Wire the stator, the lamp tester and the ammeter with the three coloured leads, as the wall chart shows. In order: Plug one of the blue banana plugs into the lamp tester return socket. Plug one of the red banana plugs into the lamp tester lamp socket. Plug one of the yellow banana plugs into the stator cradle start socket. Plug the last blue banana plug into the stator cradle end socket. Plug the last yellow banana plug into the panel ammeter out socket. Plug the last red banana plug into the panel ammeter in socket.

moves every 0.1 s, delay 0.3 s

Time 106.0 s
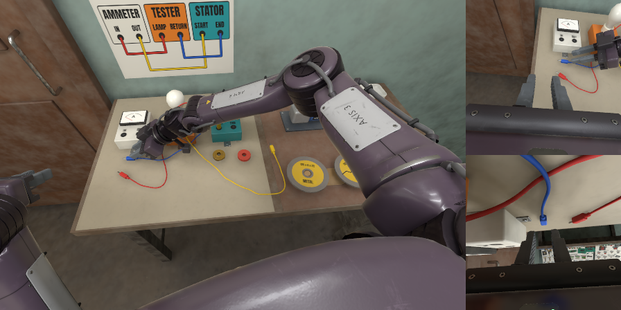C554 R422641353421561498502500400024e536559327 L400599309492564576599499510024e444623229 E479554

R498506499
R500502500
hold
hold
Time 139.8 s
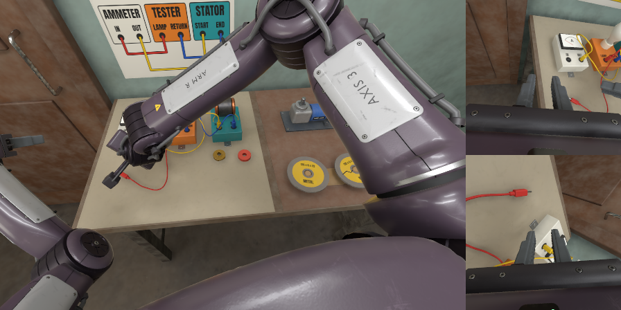C554 R426626342443569546424435502024e524530321 L378605336520564574598480491024e435604265 E479554

R498507490525467484500e500510503 L501499498
R498509490525468485500e501511503
R499510490523470486500e502514504
R498513491518476489500e499516503
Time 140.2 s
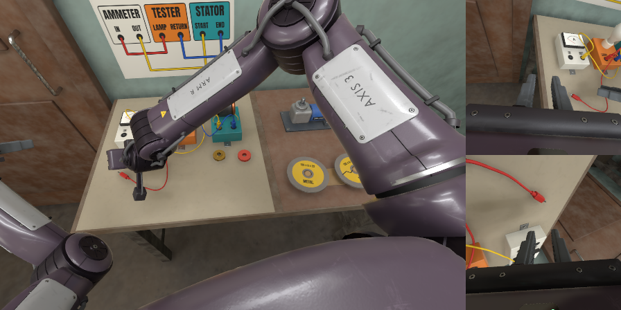C554 R425629337439568541424467444024e525533322 L376604333520564574598480491024e435605264 E479554

R497514493513484493500e497517502
R498514495507492497500e498518502
R499510498502497499500e500515502
R501505499
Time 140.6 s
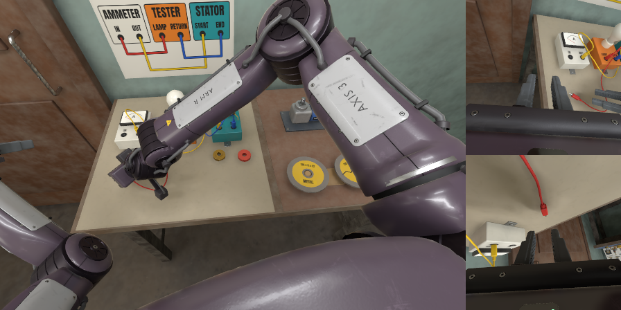C554 R423635333437568538448498415024e525539323 L376604333520564574598480491024e434605264 E479554

hold
hold
hold
hold
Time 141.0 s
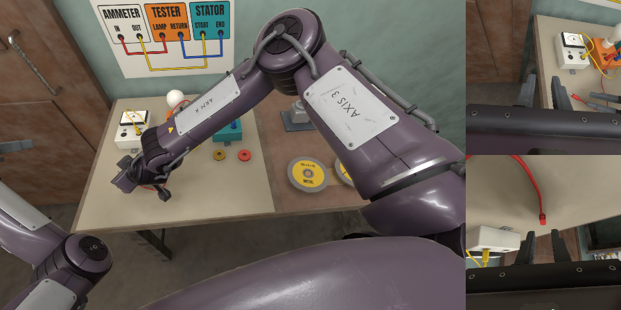C554 R423638333437568537450501413024e525542324 L376604333520564574598480491024e434605264 E479554

hold
L501499501
L501499503
L501499502
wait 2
R499501500
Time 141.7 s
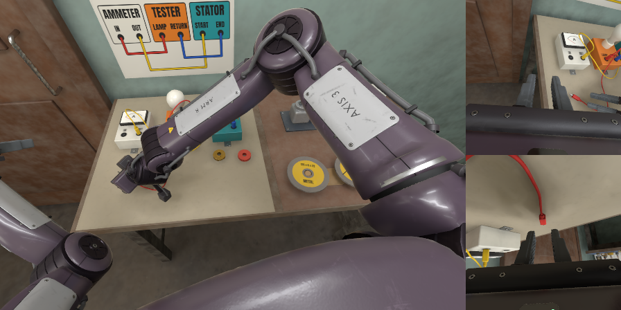C554 R423638333437568537450500413024e525542324 L376604334520564574598480491024e435604265 E479554

R497504502
R495508504
R492511505e496518499
R491513505e497524500
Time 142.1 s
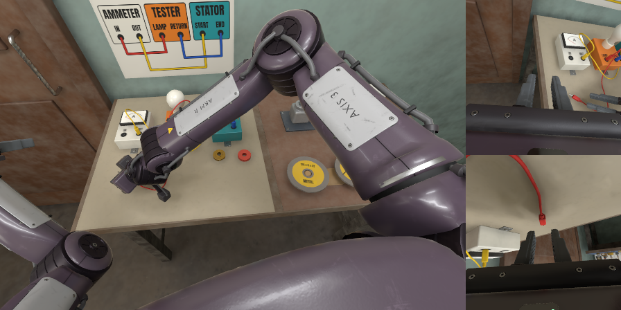C554 R422639333437568537450500413024e525542324 L376604334520564574598480491024e434604265 E479554

R493514505
R496510503500500501500
R498506501
R500502500
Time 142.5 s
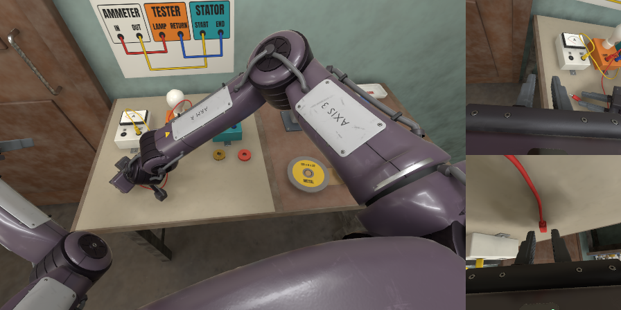C554 R418644336437568537450500414024e523549323 L376604334520564574598480491024e434604265 E479554

hold
R502499499500500500476
hold
hold
